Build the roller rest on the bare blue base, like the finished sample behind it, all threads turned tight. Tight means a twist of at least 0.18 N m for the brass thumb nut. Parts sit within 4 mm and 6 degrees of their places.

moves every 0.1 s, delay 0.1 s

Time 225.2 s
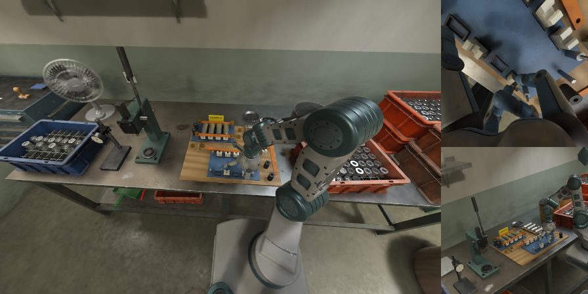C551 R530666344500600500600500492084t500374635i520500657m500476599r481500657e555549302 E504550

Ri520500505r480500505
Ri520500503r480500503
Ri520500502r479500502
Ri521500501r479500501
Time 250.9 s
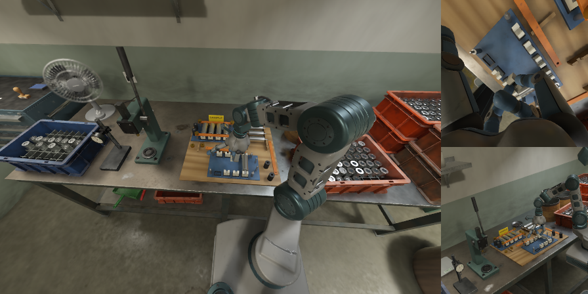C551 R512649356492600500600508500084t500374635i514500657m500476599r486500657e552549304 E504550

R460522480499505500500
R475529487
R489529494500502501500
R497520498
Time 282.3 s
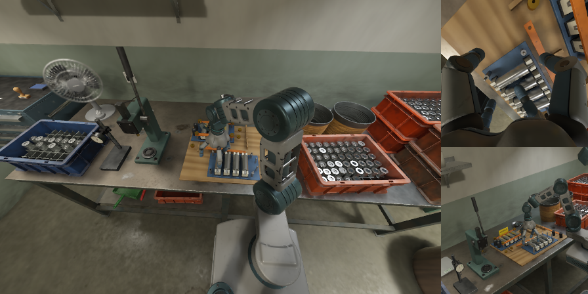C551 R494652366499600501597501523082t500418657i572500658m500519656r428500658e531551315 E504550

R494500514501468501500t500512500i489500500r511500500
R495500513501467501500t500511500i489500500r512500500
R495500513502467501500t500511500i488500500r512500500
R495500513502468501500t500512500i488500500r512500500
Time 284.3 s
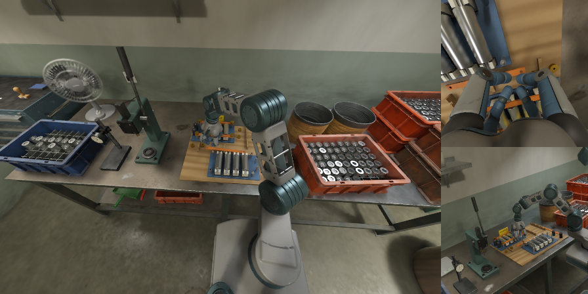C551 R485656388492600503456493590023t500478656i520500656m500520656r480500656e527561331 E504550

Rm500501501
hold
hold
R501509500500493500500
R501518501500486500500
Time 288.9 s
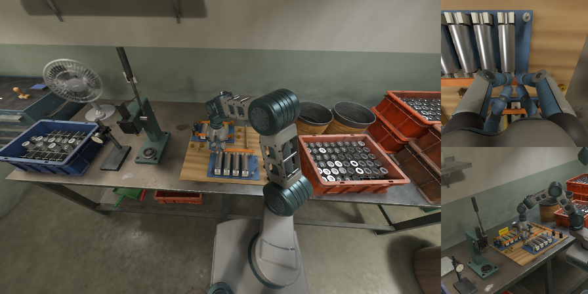C551 R493656377499600500436499577016t500483657i518500658m500517658r482500658e531558325 E504550

hold
R500500500
hold
hold
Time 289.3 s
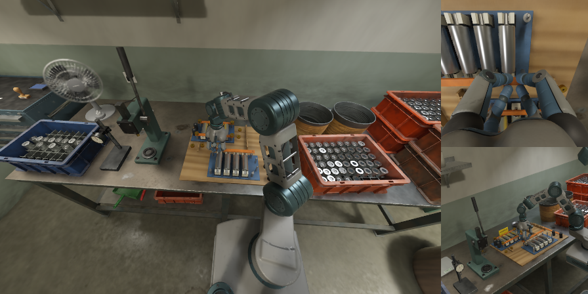C551 R493657377499600500436500577016t500483657i518500658m500517658r482500658e531558325 E504550

hold
R500500501501500500500
hold
R500502500500501500500
R500503500
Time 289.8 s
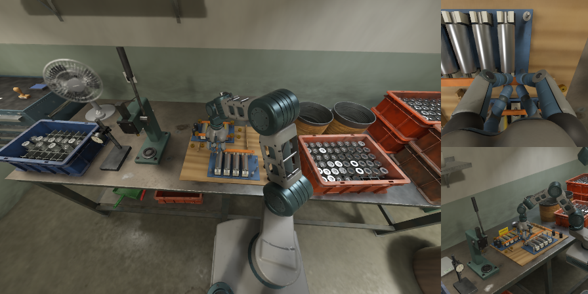C551 R493657378499600501436499577016t500483657i518500658m500517658r482500658e531558325 E504550

R500504500
R500504500
hold
hold
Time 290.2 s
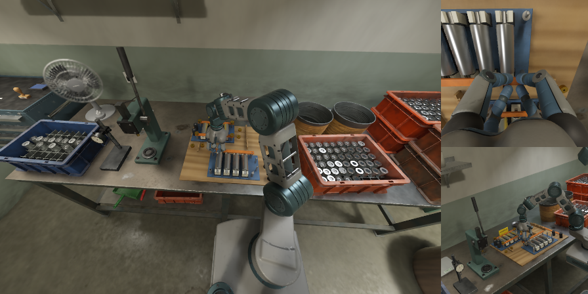C551 R493659377498600500436499577016t500483657i518500658m500517658r482500658e531558326 E504550

hold
R501502500
R501504500
hold
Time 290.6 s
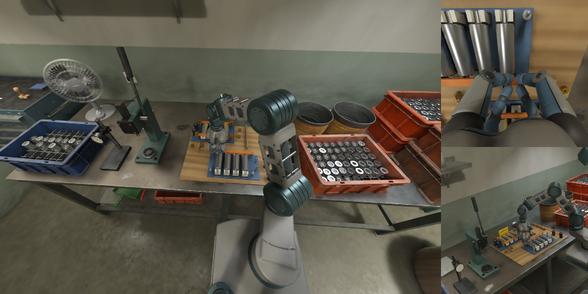C551 R493660377498600500436499577016t500483657i518500658m500517658r482500658e531558326 E504550

hold
hold
R500500500500500500500t500528481i458500467m500458466r541500467
Rt500515490i475500483m500475482r525500483
Rt500499498i498500496m500498496r502500496
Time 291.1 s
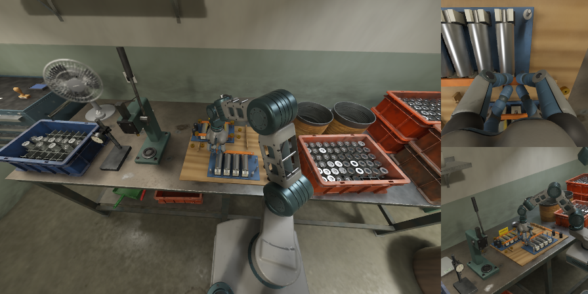C551 R493660377498600500436498577016t500483657i518500658m500517658r482500658e531559326 E504550

Rt500493500i507500499m500507499r493500499
Rt500492501i508500500m500508500r492500500
Ri508500501m500508501
Rt500498501i504500501m500504501r497500501
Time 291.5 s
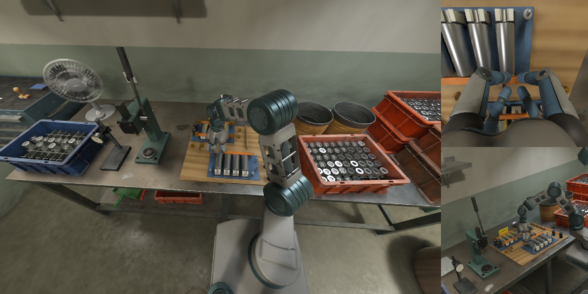C551 R493660377498600500436499577030t500475657i524500657m500524657r476500657e530559326 E504550

Ri500500501m500501500
hold
Ri499500500m500499500
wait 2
R507491500500503500500t500503499i496500499m500497499r503500499
R516484500500508500500t500506498i491500497m500492497r508500497
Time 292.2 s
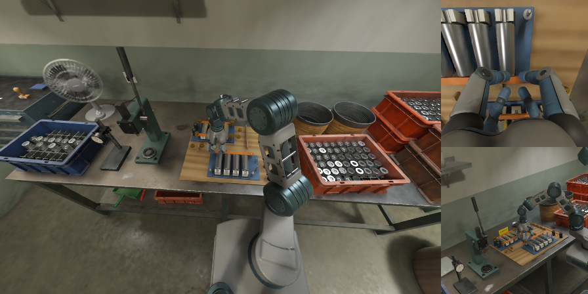C551 R493660377498600500437499577030t500475658i524500657m500525657r475500657e531558326 E504550

R533486500500517500500t500510496i486500494m500487494r513500495
R547495500500524500500t500499501i501500501m500501501r500500501
R554500500499529500500
R552500499499531500500t500494502
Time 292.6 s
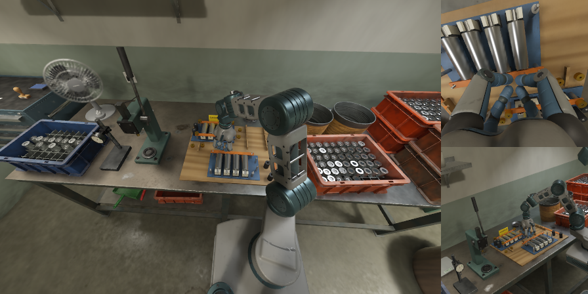C551 R506655377499600501455499589014t500483655i515500654m500516654r484500654e539555322 E504550

R548499499499532500500
R546499499500532500500
R545500500500532499500i501500500
R545500500499532499500r499500500
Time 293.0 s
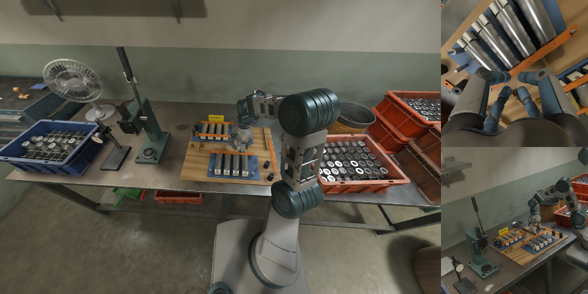C551 R527655377498600501501499600027t500477657i522500658m500523657r478500657e549553318 E504550

R544500500499532500500e520500495
R545500500500532500500e521500495
R547500500500532500500
R548500500500532499500
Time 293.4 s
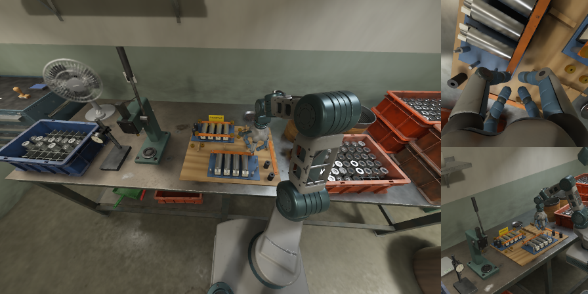C551 R546655377499600501547500588027t500477657i523500658m500523658r477500657e557552316 E504550

R551501499499531499500
R552502499500529500500
R543511500500523500500
R529519500500516499500
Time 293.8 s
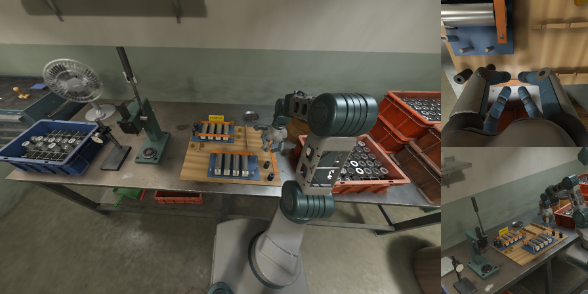C551 R568656376499600500581500558027t500477657i523500658m500523658r477500657e565552315 E504550

R513516500500508499500
R504508500
hold
R499501500500500500500
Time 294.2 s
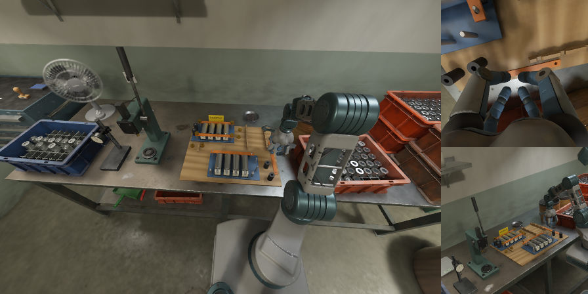C551 R576662377500600500589500545027t500477657i523500658m500523658r477500657e569554318 E504550

hold
hold
R500500500
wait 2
R500508500500493500500
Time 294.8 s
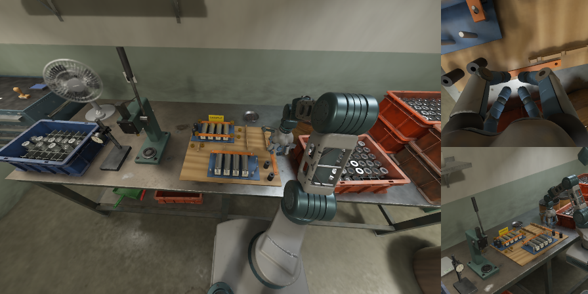C551 R575662377500600500589500545027t500477657i523500658m500523658r477500657e568554318 E504550

R500516500500486500500
R500520500500483500500
R500519500500485500500
R500515499500491500500
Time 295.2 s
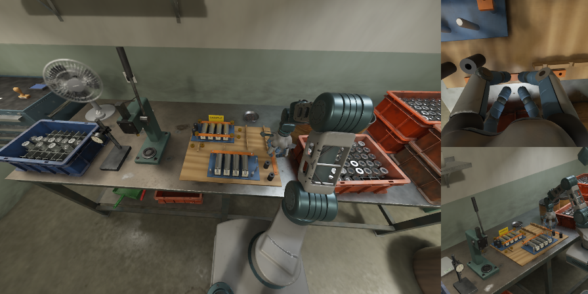C551 R575669377500600500579500561027t500477657i523500658m500523658r477500657e569556321 E504550

R500511500
R500506500500499500500
hold
hold
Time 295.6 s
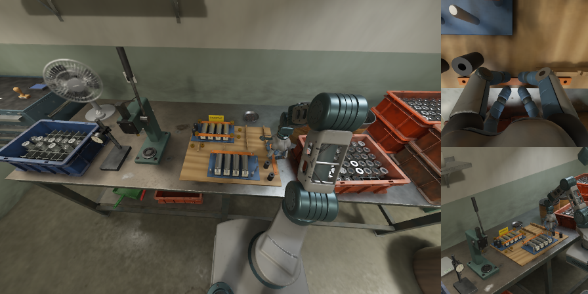C551 R575673377500600500575500566027t500477657i523500658m500523658r477500657e570558324 E504550

hold
Rt500505500i495500500m500495500r505500500
hold
Ri495500500m500495500
Rt500505500i495500500m500495500r505500500
Rt500505500i495500500m500495500r505500500
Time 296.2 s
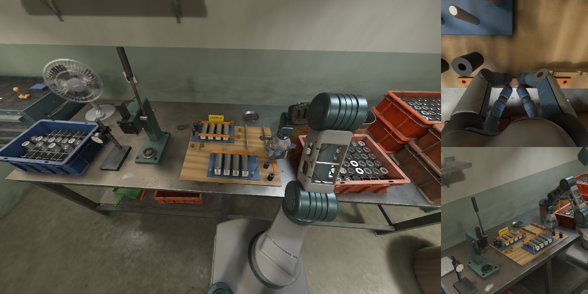C551 R575673377500600500575500566018t500481657i518500658m500518658r481500657e570558324 E504550

Rt500501500i497500500m500499500r502500500
Rt500511493i482500489m500482489r517500490
Rt500523485i465500475m500465475r534500476
Rt500531477i455500461m500455461r545500462
Rt500531478m500455462
R500493500
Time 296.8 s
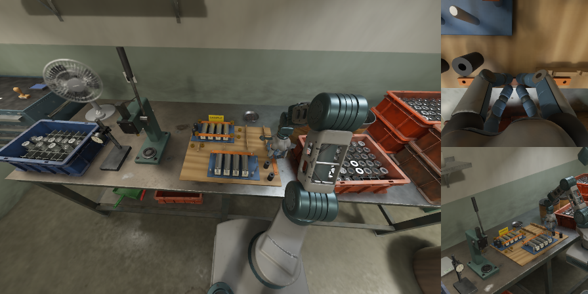C551 R575672377500600500575500566016t500482657i517500658m500518658r482500658e570558324 E504550

R500481500500498500500
R494467497500492500500
R484456492500483500500
R471461486500475500500
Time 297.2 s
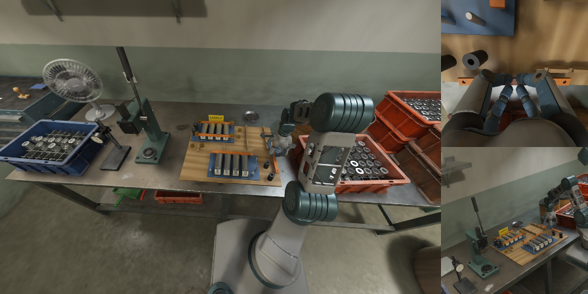C551 R575665376500600500572500569016t500482657i517500658m500518658r482500658e569555319 E504550

R459476480500470500500
R452490477500467500500
R451496476499465500500
R452498476499464500500
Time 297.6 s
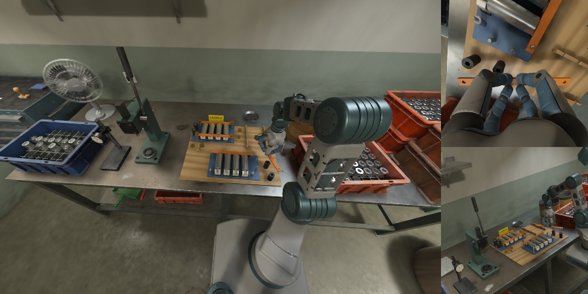C551 R559654368500600501538499593016t500482657i517500658m500518658r482500658e563550307 E504550

R453498477500464500500e493498487
R453497477500465500500
R452497476500465500500
R449498475499466500500
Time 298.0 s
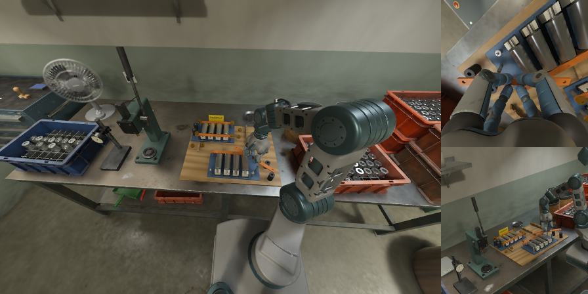C551 R536653357500600501479499598016t500482657i517500658m500518658r482500658e558548300 E504550

R448498475499469500500
R455501478499475501500
R466508483500482501500
R480511490500489500500
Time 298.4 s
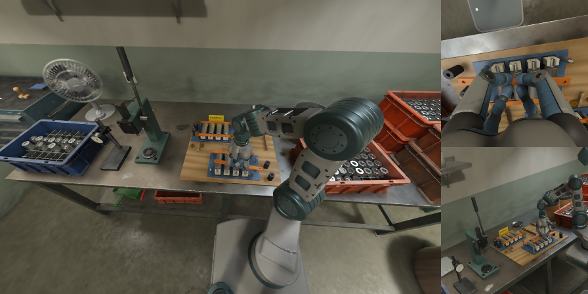C551 R518653348500600500443500582016t500482657i517500658m500518658r482500658e554548300 E504550

R492507496
R499503500
R501501500
hold
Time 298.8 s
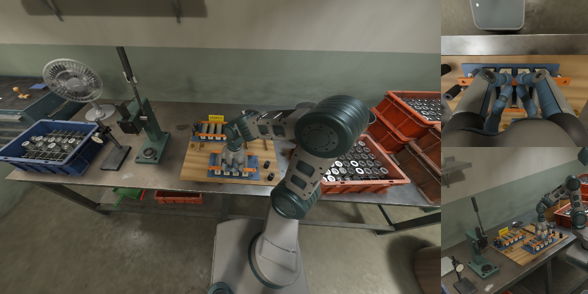C551 R512656346501600500435500576016t500482657i517500658m500518658r482500658e550548302 E504550

hold
hold
R500500500
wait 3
R500501500500500501500
R500503500
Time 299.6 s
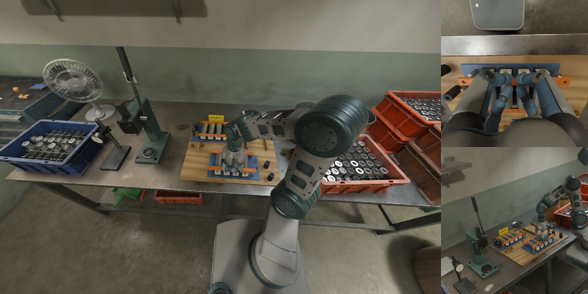C551 R512657346500600500435500576016t500482657i517500658m500518658r482500658e550548302 E504550

R500504500499499501500
R500504500
R500503500500500500500
hold
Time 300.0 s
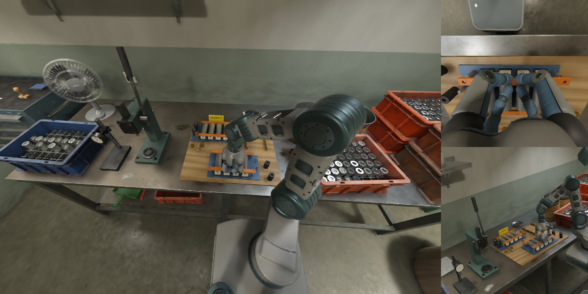C551 R512658346499600499435500576016t500482657i517500658m500518658r482500658e550549303 E504550

hold
hold
R501502500
R501505500
R500504500
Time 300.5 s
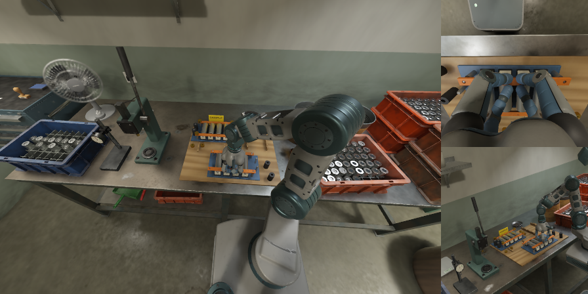C551 R512659346499600500435500576016t500482657i517500658m500518658r482500658e550549303 E504550

hold
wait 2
Rt500528481i458500466m500458466r541500467
Rt500515490i475500483m500475483r525500483
Rt500499498i498500496m500498496r502500496
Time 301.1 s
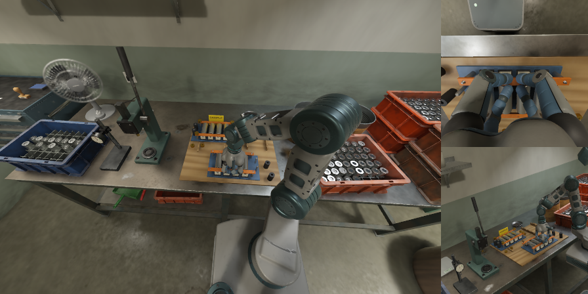C551 R512660346499600500435500576016t500482657i517500658m500518658r482500658e549549304 E504550

Rt500493501i507500500m500507500r493500500
Rt500492501i508500500m500508500r492500500
Rt500493502i509500501m500508501
Rt500498501i504500501m500503501r496500501
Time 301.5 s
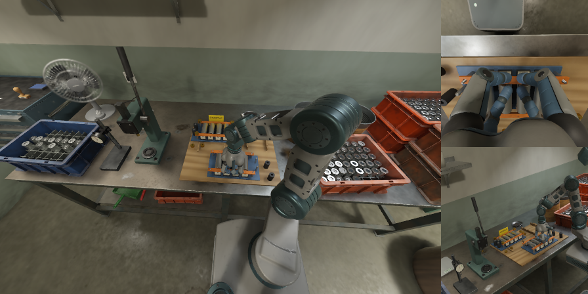C551 R512660346499600500435500576025t500477657i521500657m500522657r478500657e549549304 E504550

Rr499500500
Rt500501500i499500500
hold
hold
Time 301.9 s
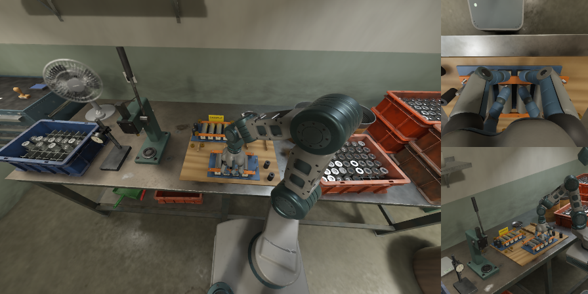C551 R512660346499600500435500576030t500475658i526500658m500525658r475500657e549549304 E504550

R495492504500497500500m500501500
R488485510500493500500t500499500
R475488522500486500500
R464496531500479500500
